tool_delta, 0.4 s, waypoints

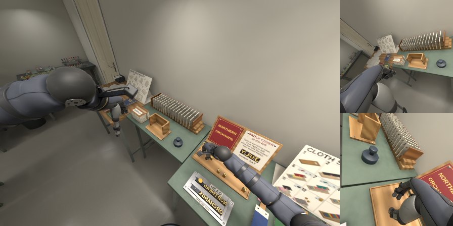R 232 686 386, 0 100 -1, -2 1 100, 27, tips 16 27 124, 23 68 125, 7 69 125, -10 40 65, -21 39 59. L -182 298 307, 0 100 0, 10 0 -100, 96, tips 15 12 123, 21 -106 124, 4 -106 125, -13 -107 122, -28 -104 102. Base. Camera 1618, 0 65 76, 100 0 0

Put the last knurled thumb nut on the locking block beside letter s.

R445590508499500453504t500497501i500502500m500502501r500500501l500500501 L500500500500500500500 B500500500
